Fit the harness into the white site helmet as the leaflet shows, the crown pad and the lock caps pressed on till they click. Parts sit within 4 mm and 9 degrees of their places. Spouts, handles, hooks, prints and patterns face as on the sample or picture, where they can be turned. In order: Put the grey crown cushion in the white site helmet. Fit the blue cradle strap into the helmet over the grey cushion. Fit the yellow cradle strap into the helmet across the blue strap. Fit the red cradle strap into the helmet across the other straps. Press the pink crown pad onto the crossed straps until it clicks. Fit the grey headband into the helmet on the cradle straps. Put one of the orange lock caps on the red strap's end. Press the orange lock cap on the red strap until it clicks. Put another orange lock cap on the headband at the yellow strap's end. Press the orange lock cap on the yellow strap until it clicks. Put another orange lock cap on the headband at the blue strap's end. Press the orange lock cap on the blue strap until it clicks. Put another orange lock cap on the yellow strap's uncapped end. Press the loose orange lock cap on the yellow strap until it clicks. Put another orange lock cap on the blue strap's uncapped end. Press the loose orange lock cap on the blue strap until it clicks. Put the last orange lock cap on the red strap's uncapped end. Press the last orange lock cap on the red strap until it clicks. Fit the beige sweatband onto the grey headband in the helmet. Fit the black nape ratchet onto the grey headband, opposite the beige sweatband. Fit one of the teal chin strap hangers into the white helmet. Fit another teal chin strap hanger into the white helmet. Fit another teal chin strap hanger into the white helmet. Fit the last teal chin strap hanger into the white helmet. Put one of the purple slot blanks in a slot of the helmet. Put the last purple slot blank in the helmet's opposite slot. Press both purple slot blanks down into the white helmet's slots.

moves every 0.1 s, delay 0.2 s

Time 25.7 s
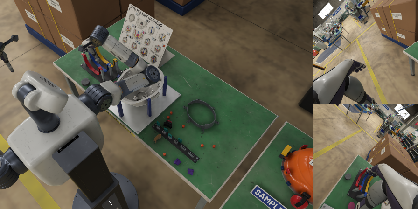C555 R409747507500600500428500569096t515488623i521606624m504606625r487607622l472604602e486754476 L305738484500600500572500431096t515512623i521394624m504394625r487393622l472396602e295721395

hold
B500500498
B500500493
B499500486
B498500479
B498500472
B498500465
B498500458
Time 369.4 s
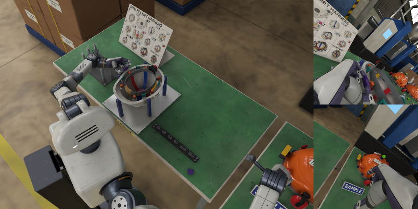C555 R608749338500600500580500559062t515496625i515601625m506544574r490540566l479539559e540702257 L452786517570515430429500429018t517477607i517432608m506455563r490457556l478459551e373765459

hold
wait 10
R491507506500503500500t500505501i500498501 L500500499t499490496i502511495
R480514512500506500500t500516501i500488501 Lt499495499i501505498
R467523520500509500500t500516500 Lt500501500i500499500
R460528524500511500500t500513495i500488496 L500499499t500503500i500498500
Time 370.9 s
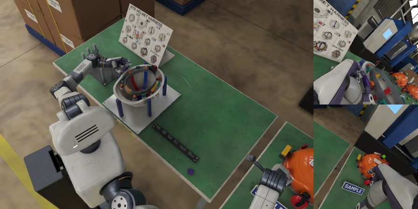C555 R608750338500600500581500558070t515489623i515604624m506544574r490540566l479539559e540702257 L452786517570515430429500429018t517477607i517432608m506455563r490457556l478459551e373765459

R456531526500513500500t500510489i500489488 L500491499t499505500i499496500e498500499
R456532527500513500500t501511484i501487483 L501483500501500502500t498506500i499493500m500501504r500501502l501501502e496499498
R456532527500513500500t500505491i501491487 L500479500505500506500t500503500m500502507r500502506l501502505e490493499
R456532527500513500500t501505492i501497493 L499482500510500510500i500497500m500502508r500501505l500501504e485484502
R456531527500514500500t500502498i500500501 L499483501513500512500t501499499m500500506r500501503
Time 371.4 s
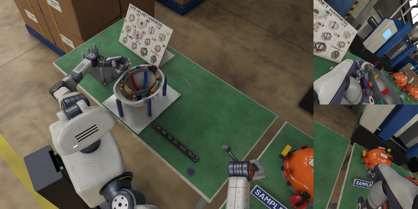C555 R589763349500600500590500543036t516512614i515581614m506544574r490540566l479539559e542703260 L452783517570515430429500429025t516481607i516427608m506455564r490457556l478459551e372765459

R455531528501514500500t500506497i500497500m500500498r500500498l500500499e522501542 L499483502515500514500m500499504r500500502l500500502
R457533527501513501500t499500500i500498499m499500500r500500501l500499500e521505549 L498484502515500514500m500499503r500500502
R458535526500513501500t500503499i501495497m500500499r500500499l500500499 L497484503515501514500r500500502
R461538524500513500500t500499500i500501500m500500501r500500501l500500501 L496485503514501514500r500500502l501500502
R462540523500514500500i500502500 L496484504515500514500r500500502
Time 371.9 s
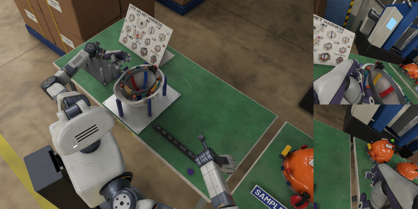C555 R569777361500600500597500524027t516518607i516576609m506544573r490540565l479539559e552704277 L452776517565540435430499429027t516482606i516424608m506456573r490459562l478460556e364755460

R465545521500514500500m500500501e511531558 L495486504515500514500r500500502e490476503
R469548519500513500500e506535555 L495487505515500514500l500500501e492477503
R474552516500513500500e501538549 L494487506515501514500r500501501
R478555513500513500500e496544542 L494488505515501514500
R486555509500513500500e493543532 L493490505514500514500l500500501
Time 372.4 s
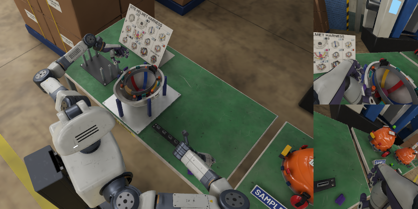C555 R549799372500600500600500500028t516517607i516577607m506544574r490540566l478539560e558717305 L449770520550571450429499429027t516482606i516424608m506456574r490459565l479461559e359744462

R490554506500512500500e491541525 L494490505515500514500
R495545503501509500500e491532516 L493490506515500514500
R498532501501506500500 L493490506515500514500
R500517500 L493491505515500514500
R500507499500501500500 L494492505515501514500
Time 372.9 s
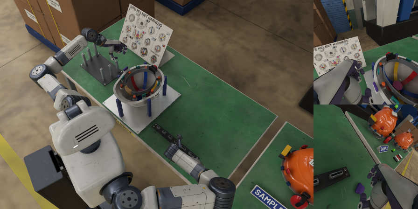C555 R542825377500600500598500480028t516517607i516577607m506544574r490540566l478539560e554736320 L445766523530590469429500430027t516482606i516424608m506456574r490460566l478461560e357737463

L494491505514501513500
L494491505514500513500e503500503
L495494504511500511500e503503502
L497496503508500508500e502500502
L498498502e501499501
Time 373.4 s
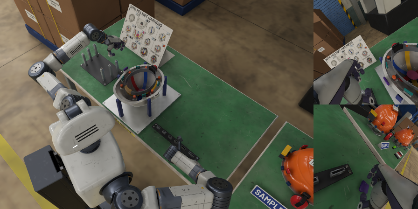C555 R542829376500600500597500477028t516517607i516577607m506544574r490540566l478539560e553740321 L440761527507599492429500430027t516482606i516424608m506456574r490460566l478461560e358734464

Le500500500
hold
L500501500500500500500
hold
R500502501
R501507501
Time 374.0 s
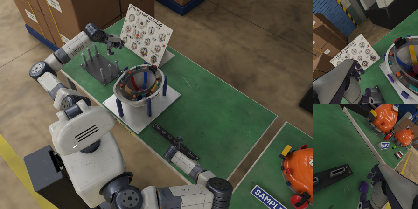C555 R542829376500600500597500477028t516517607i516577607m506544574r490540566l478539560e553739321 L439760528500600499429500430027t516482606i516424608m506456574r490460566l478461560e358735464

R501511501
R501511500
R500508500
hold
hold
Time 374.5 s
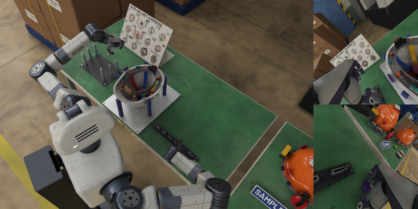C555 R542832377500600500597500477028t516517607i516577607m506544574r490540566l478539560e552742321 L439760528500600499429500430027t516482606i516424608m506456574r490460566l478461560e358735464

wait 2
R500500500
R500501500
R500502500
hold
R500502500
hold
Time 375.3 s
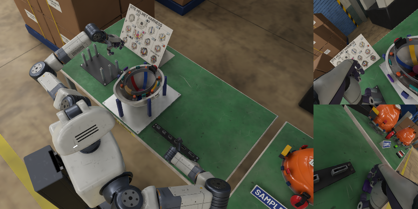C555 R542834377500600500597500477028t516517607i516577607m506544574r490540566l478539560e552742321 L439760528500600499429500430027t516482606i516424608m506456574r490460566l478461560e358735464

hold
Rt501506500i500495501
hold
R500502500
Ri500495500
R499501500i500495500
hold
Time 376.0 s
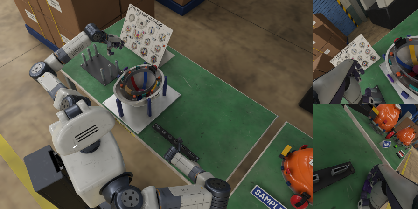C555 R542834377500600500597500477021t517523607i517572608m506544574r490540566l478539560e552743321 L439760528500600499429500430027t516482606i516424608m506456574r490460566l478461560e358735464

Rt500498500i500499500
R500502500t500501499i500498499m500500497r500500497l501500497
hold
R500501500t500504499i500496499m500500497r500500497
Rm500500497r500500497l500500498
Rt500503499m500500497l500500498
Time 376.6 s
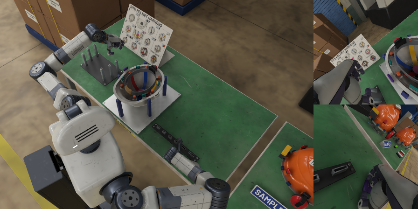C555 R542834377500600500597500477019t517523606i517569607m506544572r490540564l479539558e552743322 L439760528500600499429500430027t516482606i516424608m506456574r490460566l478461560e358735464

R500501500m500500497r500500497l500500498
Rm500500497r500500497l501501498
hold
Rm500500497r500501498l500501498
hold
hold
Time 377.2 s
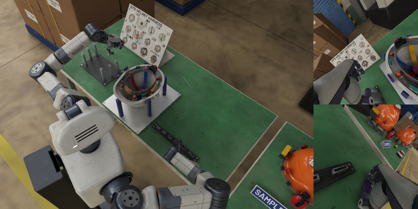C555 R542834377500600500597500477018t517524606i517569607m506544567r490540559l479540554e552743322 L439760528500600499429500430027t516482606i516424608m506456574r490460566l478461560e358735464

R500498500m500501499r500501499l500501499
R500494500
R500490500
R500489500
R500489500
R501490500
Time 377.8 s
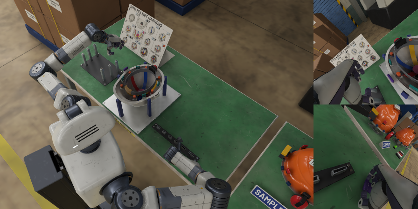C555 R542831377500600500597500477018t517524606i517569607m506545564r490541557l478542552e552742321 L439760528500600499429500430027t516482606i516424608m506456574r490460566l478461560e358735464

hold
R500497500
hold
R500500500
hold
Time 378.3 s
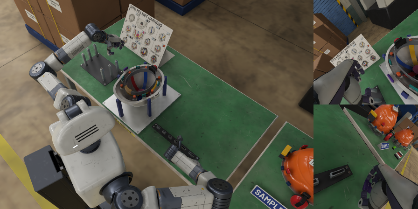C555 R542828377500600500597500477018t517524606i517569607m506545564r490541557l478542552e553740320 L439760528500600499429500430027t516482606i516424608m506456574r490460566l478461560e358735464

hold
R499491502502498500500
R497481505506496499500e504488494
R493472514511493498500e505484494
R488470522514491497500e504486497
R484471530516490497500e502492501
R483474533517489498500 L500500500
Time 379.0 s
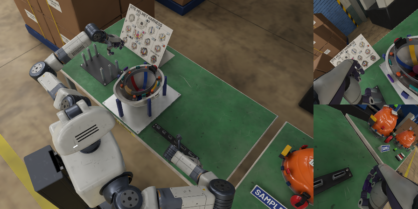C555 R541822379501600507598500482018t517524606i517569607m506545564r490541557l478542552e554736318 L439760528500600499429500430027t516482606i516424608m506456574r490460566l478461560e358735464

R483477534517489499500e499506497
R483477535518489499500e498510496
R482480535518489500500e498509499
R483481536518489500500e498504504
R483482537518489501500e498503505
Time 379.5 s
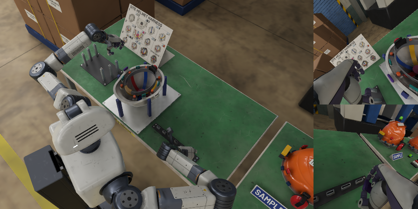C555 R533809396500594534600500499018t517524606i517569607m506545564r490541557l478542552e554736318 L439760528500600499429500430027t516482606i516424608m506456574r490460566l478461560e358735464

R482482538518489502500
R482483537517489503500e496516499
R483482537517489503500e495520498
R484482537517489504500e493521499
R484482537518489504500e492523498
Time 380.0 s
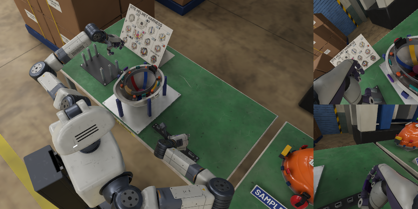C555 R523800414489580559598500518018t517524606i517569607m506545564r490541557l478542552e553739320 L439760528500600499429500430027t516482606i516424608m506456574r490460566l478461560e358735464

R484483537517490505500e490525500
R484484538517490505500e488529501
R484483539517489506500e486529505
R483483539517489507500e483532506
R484483538516489507500e481530509
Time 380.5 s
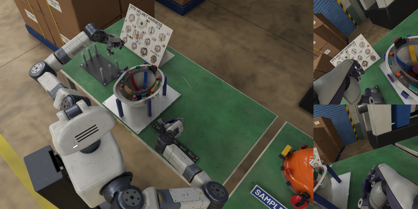C555 R514790433472559575594500535018t517524606i517569607m506545564r490541557l478542552e549751320 L439760528500600500429500430027t516482606i516424608m506456574r490460566l478461560e358735464

R483484539516489508500e477532512
R484485540516489508500e475531516
R484487540515490509500e471532520
R484488542515490510500
R483491541514490510500
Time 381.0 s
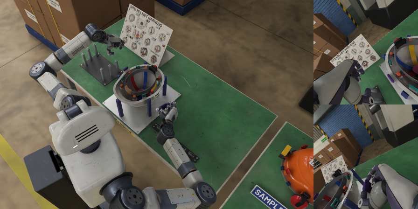C555 R505781452451534580585500552018t517524606i517569607m506545564r490541557l478542552e540765325 L439760528500600500429500430027t516482606i516424608m506456574r490460566l478461560e358735464

R484496537513491509500
R487502532511492508500
R492510521507494507500i501495499r499501500
R496514511505496505500
R499511503
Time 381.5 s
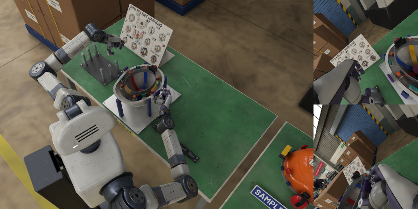C555 R497777469436510576576499565018t517524606i517569607m506545564r490541557l478542552e524777337 L439760528500600500429500430027t516482606i516424608m506456574r490460566l478461560e358735464

hold
R500500500
hold
hold
R500501500
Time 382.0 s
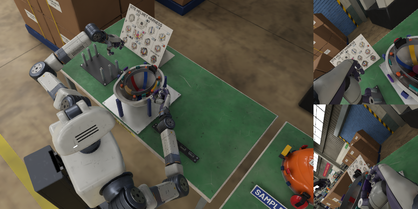C555 R495781473432501573573500568018t517524606i517569608m506545564r490542557l478542552e517781340 L439760528500600500429500430027t516482606i516424608m506456574r490460566l478461560e358735464

R501503500500500501500
R501505499500500502500
R501506499
R501507500
R500506500
R500504500
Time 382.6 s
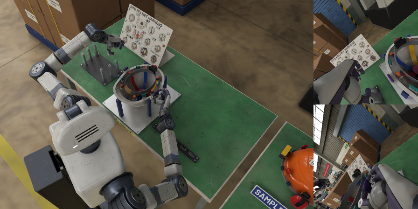C555 R495782473432500573573501568018t517524606i517569608m506545564r490542557l478542552e516782339 L439760528500600499429500430027t516482606i516424608m506456574r490460566l478461560e358735464

hold
hold
Rt500504499i501493497m500500501
Rt500508498i501489495
R499503500t500510498i501488495m500500499
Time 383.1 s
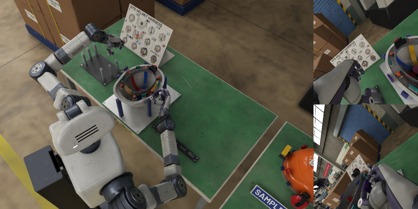C555 R495783473432500573573501568018t518524606i517569608m506545564r490542557l478542552e515782340 L439760528500600500429500430027t516482606i516424608m506456574r490460566l478461560e358735464

R499504500t500511497i502487495r500501499
R499505499l500500499
R499506499
R500507500r500500499
R499508500500500500500
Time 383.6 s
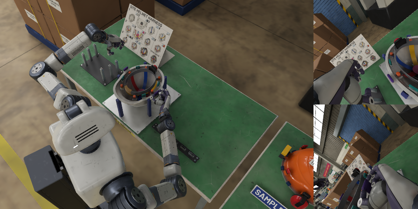C555 R495784473432500573573501568018t518524607i517569608m506545563r490543557l478542552e514782340 L439760528500600500429500430027t516482606i516424608m506456574r490460566l478461560e358735464

R499508500
R499509499
R499509499
R499510499
R498510500
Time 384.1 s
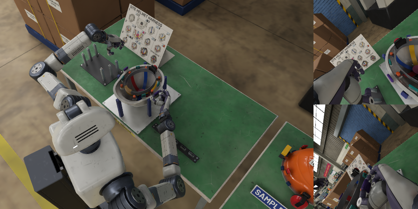C555 R496785473432499573573500568018t520524607i517569608m506545563r490543556l478542551e513783340 L439760528500600500429500430027t516482606i516424608m506456574r490460566l478461560e358735464

R500500500t496510496
hold
hold
hold
R499501500
